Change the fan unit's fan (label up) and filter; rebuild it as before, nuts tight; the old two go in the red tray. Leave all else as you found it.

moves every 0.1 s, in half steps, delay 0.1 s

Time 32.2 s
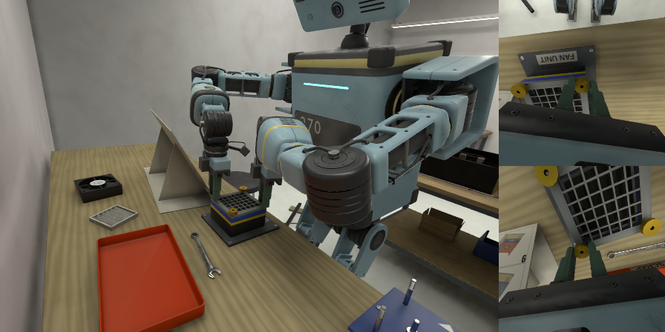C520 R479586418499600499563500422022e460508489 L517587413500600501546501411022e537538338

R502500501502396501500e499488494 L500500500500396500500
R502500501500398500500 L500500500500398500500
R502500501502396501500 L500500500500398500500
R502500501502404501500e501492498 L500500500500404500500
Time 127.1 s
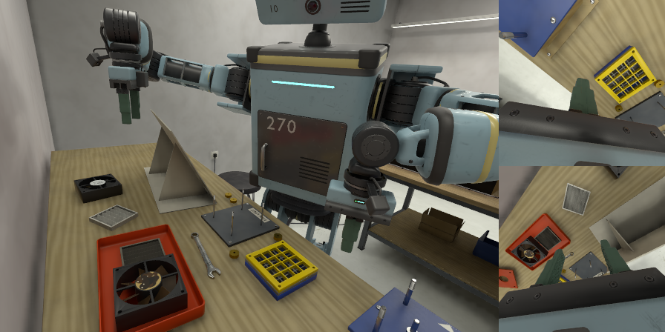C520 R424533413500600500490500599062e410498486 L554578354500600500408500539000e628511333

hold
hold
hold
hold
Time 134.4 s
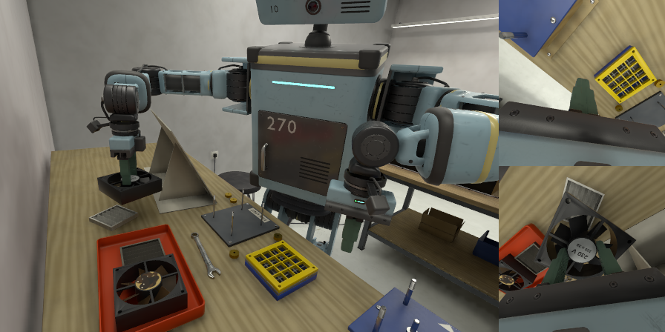C520 R424574409500600500484500599048e409512486 L554578354500600500408500539000e628511333

R602492463500490500500e499498427
R604494467500490500500e503502425
R603494471500492500500e508504421
R606494471500492500500e513504415
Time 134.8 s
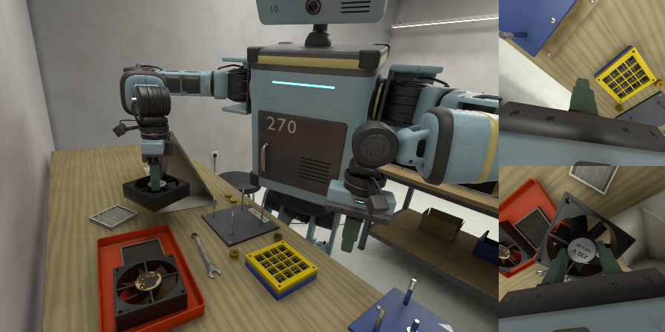C520 R446573400499600500477500597048e409512470 L554578354500600500408500539000e628511333

R606496471501490498500e519504410
R604496470501490498500e524504406
R604494470500490500500e532504402
R603494471498492499500e541504403
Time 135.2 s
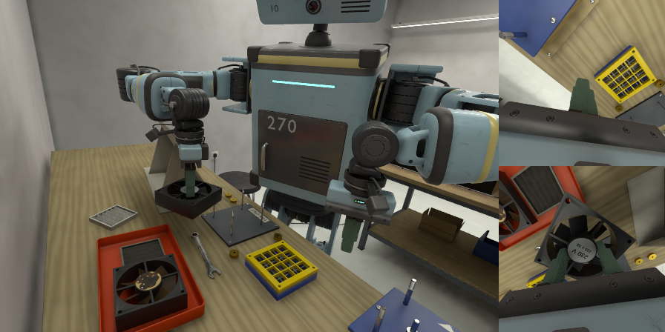C520 R469572394500600501470499596048e413513450 L554578354500600500408500539000e628511333

R597494472498492499500e545502411
R588496475500492500500e547502418
R573496479500494500500
R556496484498494499500
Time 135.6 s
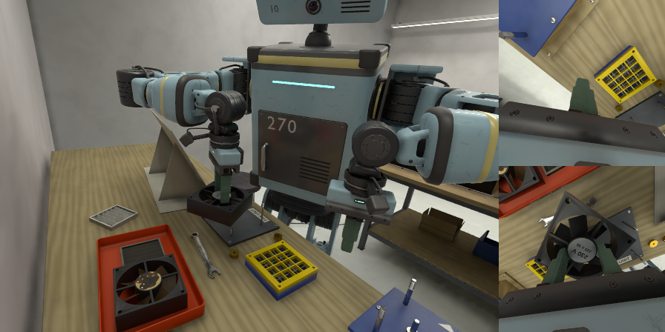C520 R491571387499600500464499593048e425514427 L554578354500600500408500539000e628511333

R538496488
R522498494500498500500
R510498497
R503498500
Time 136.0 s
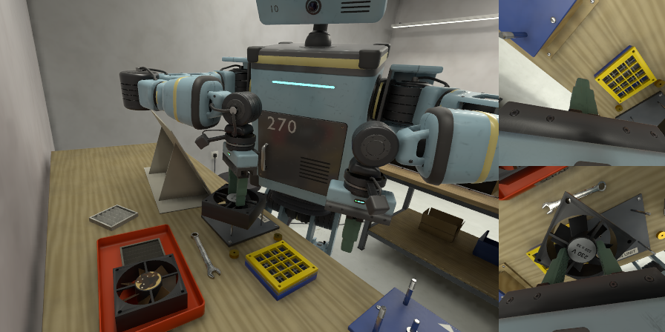C520 R497571386500600500462500593048e429514422 L554578354500600500408500539000e628511333

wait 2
B499501497
B498504487
B496508473
B493513459
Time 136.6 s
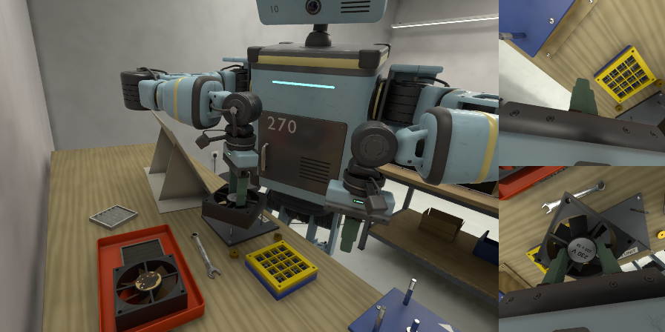C520 R497571387500600500464500593048e430514424 L553578354500600500408500540000e627511332

B491517447
B490519438
B490521431
B489522428
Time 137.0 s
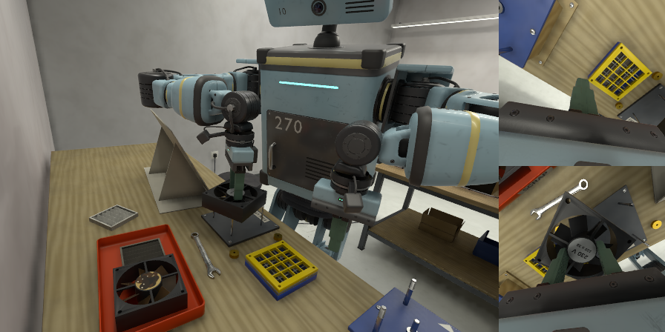C520 R496571396500600500481500598048e437514447 L546578353500600500417500556000e612511317

B489523427
B489522429
B490520435
B492517444
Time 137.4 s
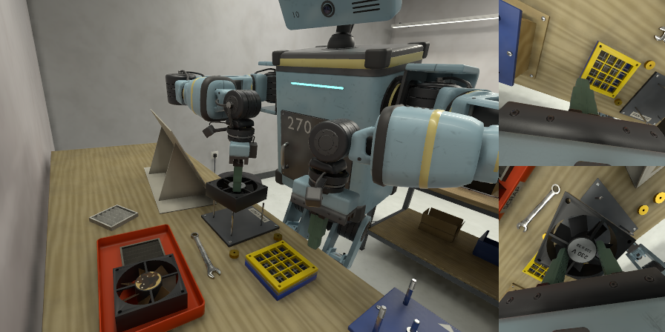C520 R496571406500600500500500600048e447514465 L537578355500600500429500571000e598511308

B493514455
B495510467
B497506481
hold
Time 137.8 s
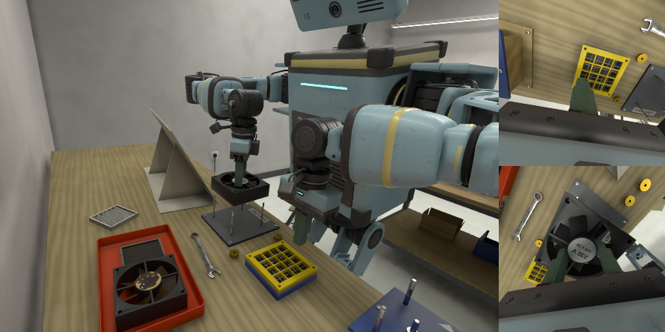C520 R498571413500600500515500599048e458514479 L531578357500600500440500580000e584511302

hold
R496504502 B500500500
R498510503
R498514503500502500500
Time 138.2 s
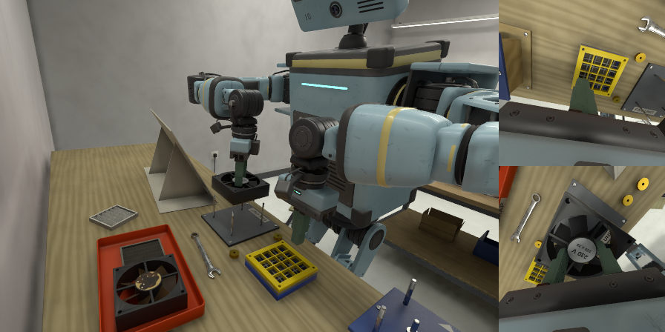C520 R498571414500600500516500599048e459515480 L530578357500600500441500581000e583511301

R498516503
R498514503
R499510502
R500504500
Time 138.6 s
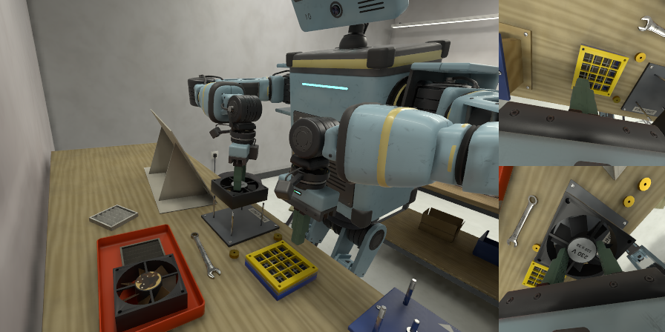C520 R497575415500600500517500599048e459517481 L530578357500600500441500581000e583511301

hold
hold
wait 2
R501500498
R504504498499500502500
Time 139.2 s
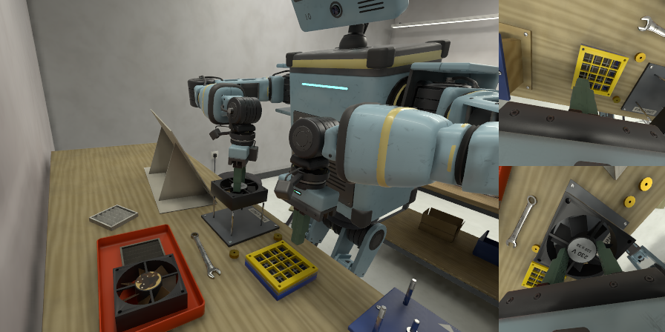C520 R497576415500600500517500599048e459517481 L530578357500600500441500581000e583511301

R504506498
R501508498
R500508500
R500506500
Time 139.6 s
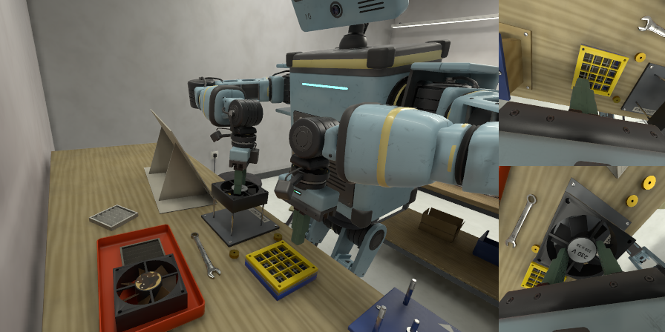C520 R498578414499600500517501599048e459518481 L530578357500600500441500581000e583511301

R502506501
R500502500
hold
hold
R500504500
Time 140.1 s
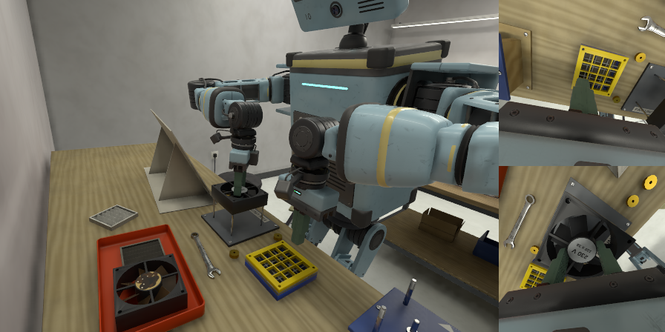C520 R498579414499600500517501599048e459519481 L530578357500600500441500581000e583511301

R500514500
R500528500
R501538498
R503544500
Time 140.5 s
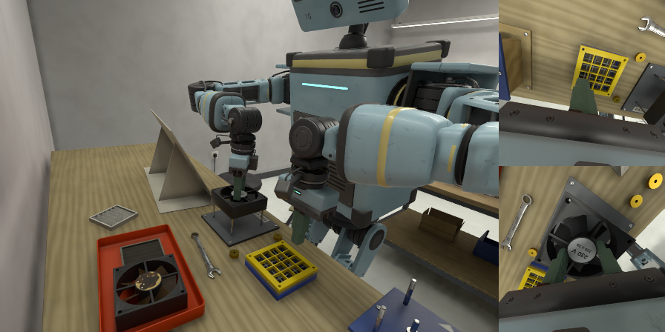C520 R498585414499600500517500599048e460523481 L530578357500600500441500581000e583511301

R503544500
R503542500
R501536498e503514500
R500526500498500499500
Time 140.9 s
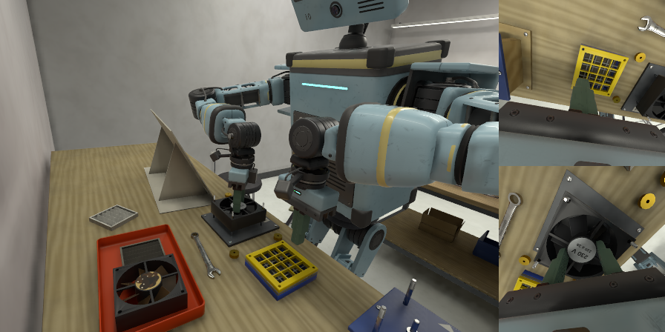C520 R498593415499600500517500599049e460527481 L530578357500600500441500581000e583511301

R500516500
R500508500
R501504498
hold
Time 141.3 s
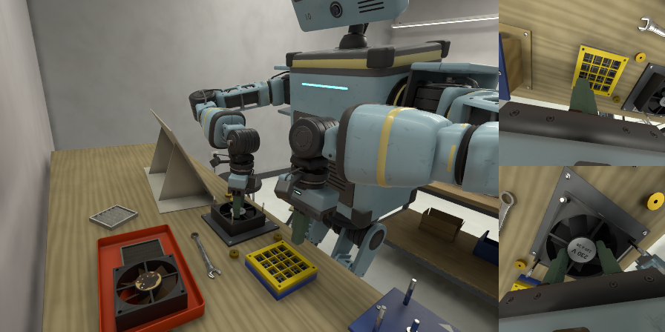C520 R498597414499600499517501599048e461529481 L530578357500600500441500581000e583511301

hold
R500500500
R500502500
R500506500
R500498500
hold
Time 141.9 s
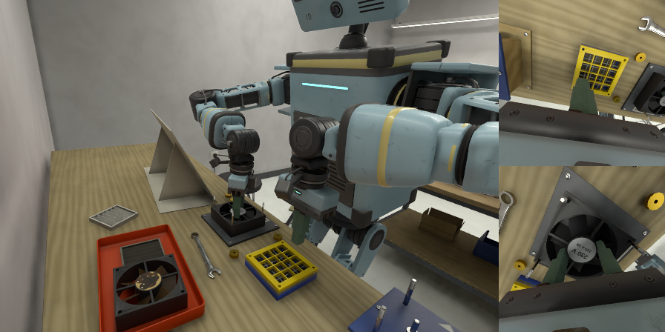C520 R498597414500600500517500599048e461529481 L531578357500600500441500581000e583511301

hold
hold
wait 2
R500500500500500500513
hold
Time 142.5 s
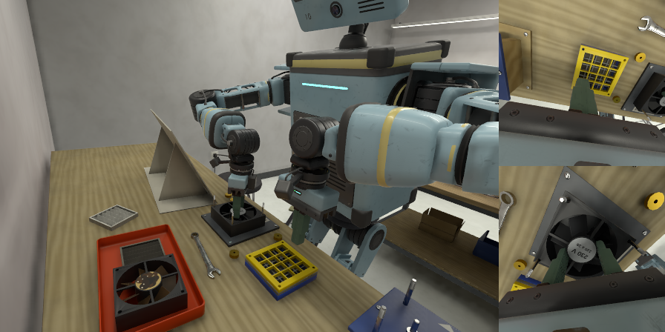C520 R498597415499600500517500599048e461529481 L530578357500600500441500581000e583511301

hold
hold
hold
hold
R500494500 L504510498
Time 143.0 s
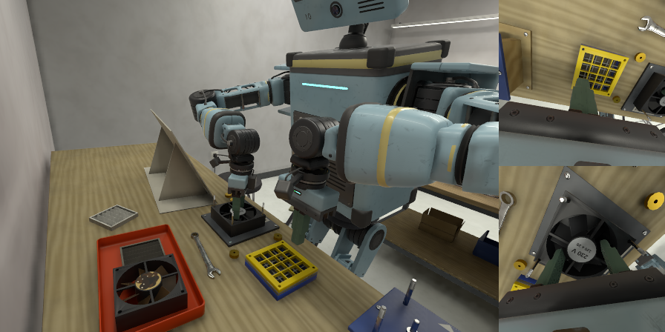C520 R498597414499600500517500599061e461529481 L530578357500600500441500581000e583511301

R500484500 L509524494502500501500
R500470500 L517544487505502504500
R501456498 L523560482505502504500
R504448491500496500500 L527566480505502504500
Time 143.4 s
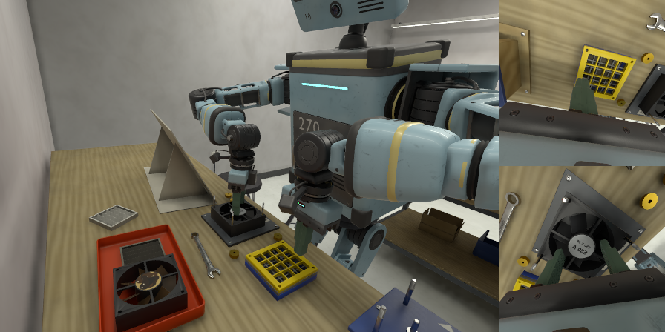C520 R498591414499600499517501599061e460526481 L534587354498600503442497581000e589516300

R509448481500490500460 L525562483505502504500
R518460461497478500460 L517542487
R529474440497466500460e512482437 L510524493502500501500
R539488422496456499460e522488419
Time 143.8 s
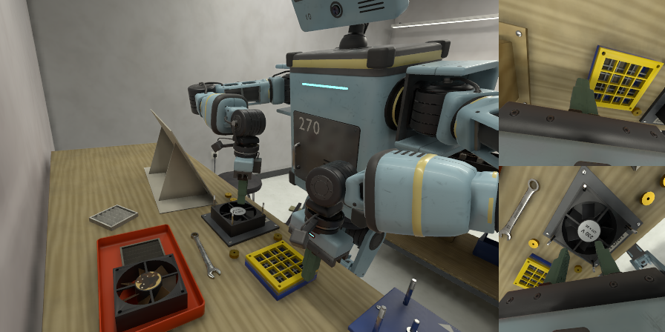C520 R501582408499600498505502600037e460522476 L538596352497600505443494582000e595519300

R544500413496450499470e528498414 L501502498
R542520419496448499500e532510422
R538538428494448498500e533520438
R528552448495454496500
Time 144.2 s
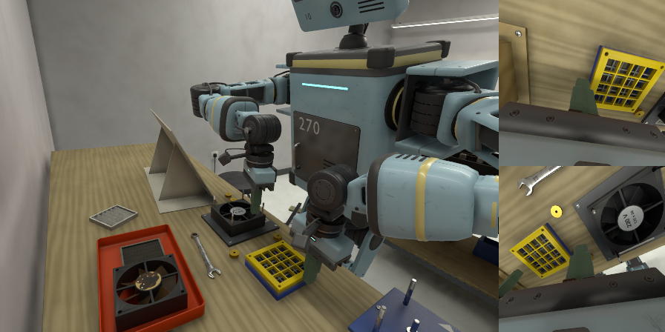C520 R511586389501600495463505593000e468523455 L538597352496600506443493582000e596519300

R518558466497460498500
R510548480497472498500
R507530488496484499500
R502514497497492500500
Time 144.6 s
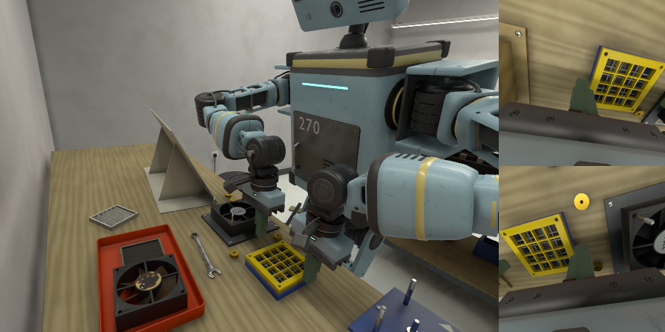C520 R513595383504600494444507583000e471528452 L538597352496600506443493582000e596519300

hold
R500500500500500500500
hold
L500502500
R501504498 L499506502
R501510496 L498510503502500501500
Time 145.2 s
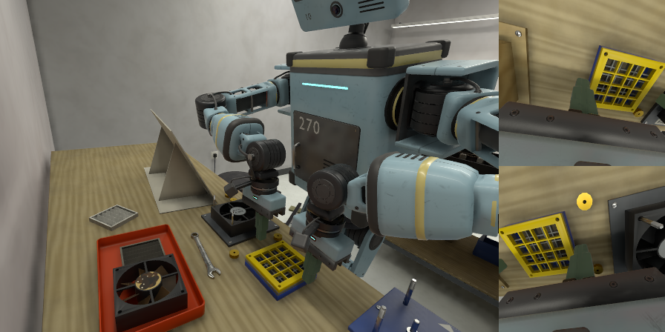C520 R514596383504600494442507581000e472529451 L538597352496600506443493582000e595520300

R503516492 L496516505
R506520492503500500500 L495520506
R506518492 L494518508
R503510492 L494510508
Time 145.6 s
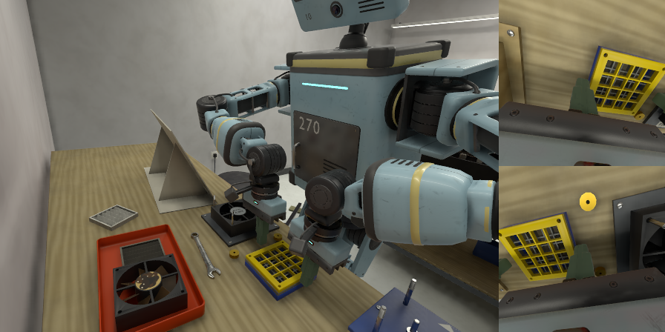C520 R515599382504600495442507581000e473531450 L537600353496600506443493582000e594521300

R506504492 L494504508
R506502492 L494502508
R506500492 L494500508
hold
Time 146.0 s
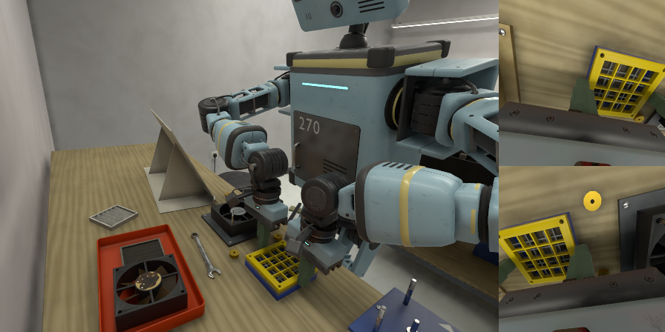C520 R515601381504600496443506582000e475531448 L536601354496600506443493582000e592522301

hold
R506498492 L494498508
R506492492 L494492508
R506484492 L494484508
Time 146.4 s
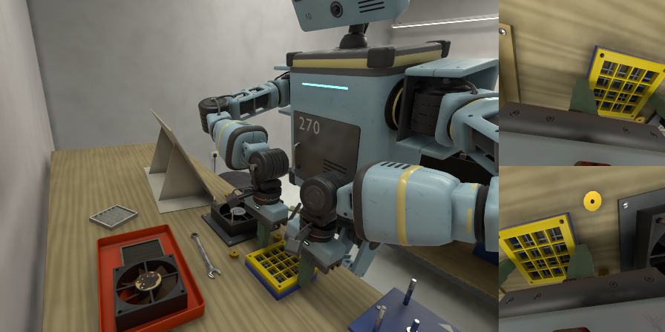C520 R515600381503600496443505582000e475531448 L536601354497600505442494582000e591522301

R508478493 L494478508
R508478493 L496478509
R508482493e497486498 L496482509
R508488493 L494488508e496490499
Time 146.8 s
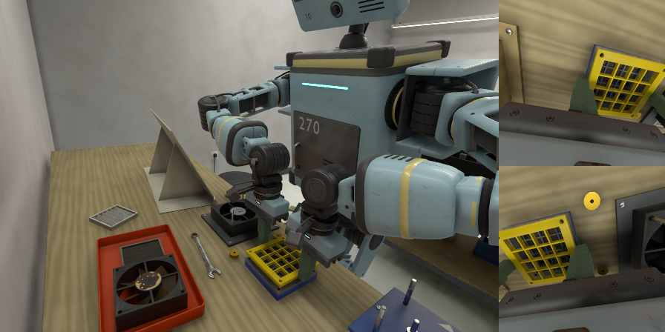C520 R515596381503600497443505582000e474529447 L536597354497600505442494582000e592521300

hold
hold
hold
R504490498 L492492514
R498482506 L486484522
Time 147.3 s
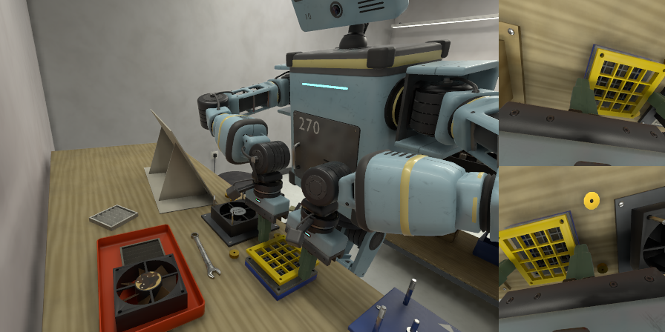C520 R515596381503600497443505582000e474528447 L536597354497600505442494582000e592520300

R491468519 L480470535
R486456529 L474456546
R479448539 L469448556
R473448547 L464448563
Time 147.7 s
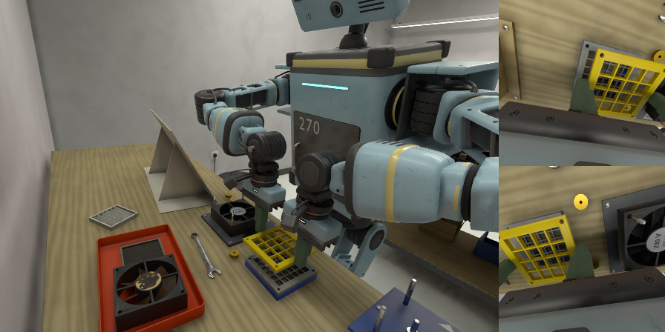C520 R512590386503600496443505582000e470525452 L533591359497600505442494582000e586518301

R471458553 L459458569
R468470561 L456470574
R466482564e471484578 L453482577e408496537
R463490567e474486583 L453492582
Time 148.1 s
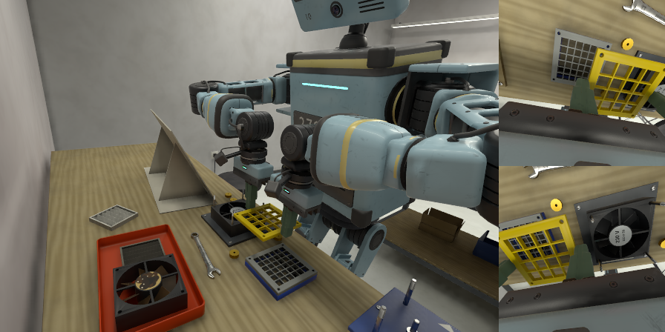C520 R504581400503600496443505582000e461519470 L525582374497600505442494582000e565516307

R462496569e479492589 L451496583
R461498570e486494591 L451496583
R462498569e490494592 L453498582
R466500564e495496588 L455500579
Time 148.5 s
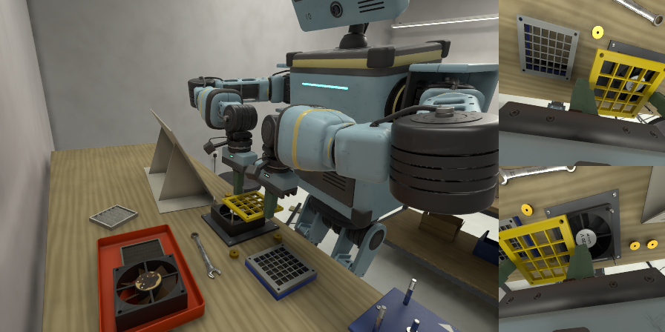C520 R495581414503600496443505582000e458518484 L517581388497600505442494582000e551517316

R474504553e500498572 L462502566
R483508537 L471506550
R491508519 L482508531
R499506504 L489508519
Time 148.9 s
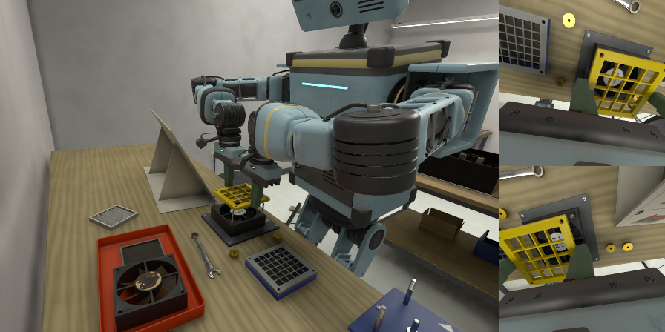C520 R488582428503600496443505582000e458517501 L509583401497600505443494582000e539519327

R502504497
hold
hold
hold
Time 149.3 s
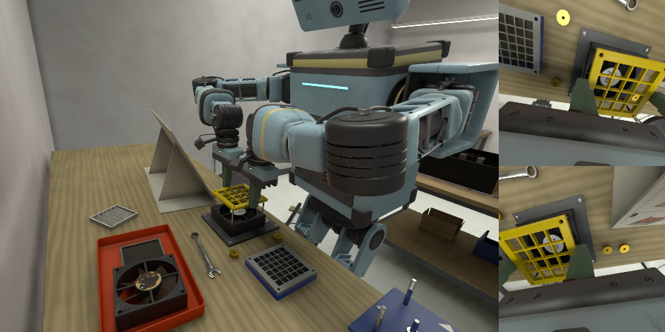C520 R487583428503600496443505582000e458517502 L509584402497600505442494582000e539520328

R506500495 L495498506502502504500
L494500505
R506502495497502498500
R506504495 L495500506503502502500
R508504496497502498500 L495502506
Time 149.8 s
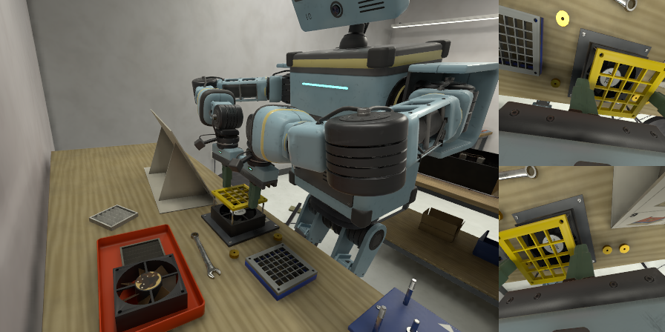C520 R487583428503600496443505582000e458518502 L509584402497600505443494582000e539520328

R506504495 L494506505503502502500
R506506495 L492506507
R505508494497500498500 L495508506
R505508494 L497506508
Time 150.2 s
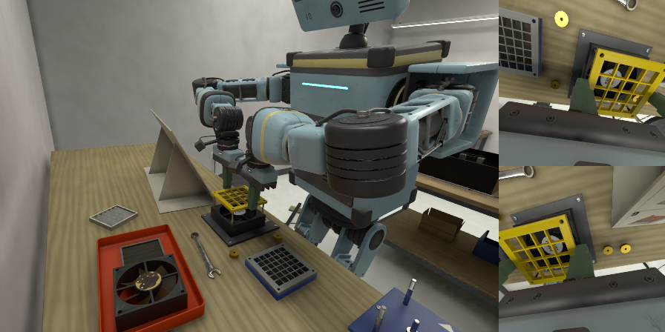C520 R488585429503600496444505583000e459519502 L508586402497600505444494582000e539521328

R508506493 L495504506
hold
hold
hold
